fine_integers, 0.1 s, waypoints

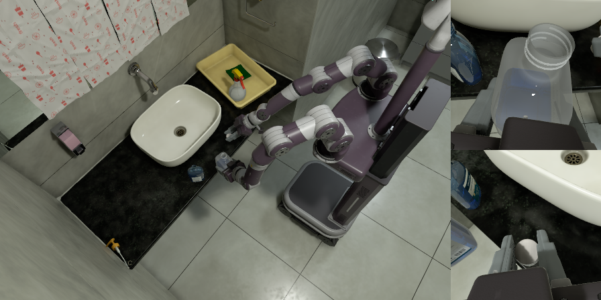R 499 312 129, 50 56 -66, 75 -66 0, 28. L 421 441 113, 80 -18 -58, -22 -98 -1, 60. Camera -66 916 1442, 35 -35 -87, -78 -63 -6
49853,31206,12890,-23604,-10615,-10703,2829,42108,44131,11334,26909,-3081,13971,6047

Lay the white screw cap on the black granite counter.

50759,33786,5618,-24030,-9907,-11085,2161,39165,54450,11283,26978,-2987,13991,5153
